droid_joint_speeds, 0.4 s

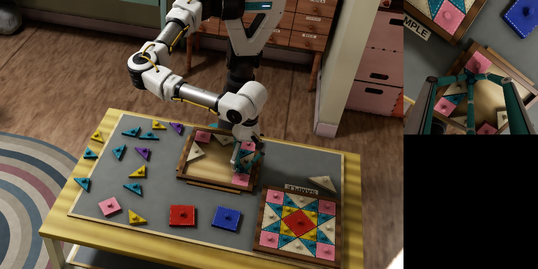R joints 84 37 -76 89 -99 96 -26, 571 -118 860, 0 0 -100, -23 -97 -1, 22, tips 0 -18 199, 15 9 199, -15 8 199. Torso joints 288. Base. Camera 1578 -434 1992, -71 13 -69, 13 99 5

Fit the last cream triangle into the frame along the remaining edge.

[0.07, -0.10, 0.03, -0.06, 0.04, 0.08, 0.19, 0.87, 0.000, 0.006, -0.001, -0.003, 0.001, -0.001, 0.003, -0.003, 0.000, 0.000, 0.000, 0.000, 0.000]
